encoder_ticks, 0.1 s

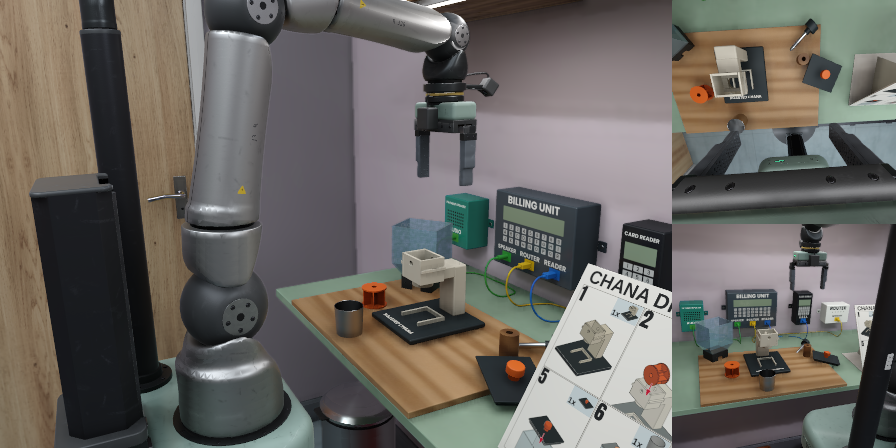R joints -9 3 3 97 -1 81 11, 449 83 353, -1 -2 -100, 3 -100 1, 110. Torso joints 533. Camera -105 -712 505, 39 89 -24, 91 -41 -3
1949,2084,2087,3148,2037,2967,2168,110,533

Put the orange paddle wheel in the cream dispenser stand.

1926,2105,2108,3154,2009,2968,2150,110,533
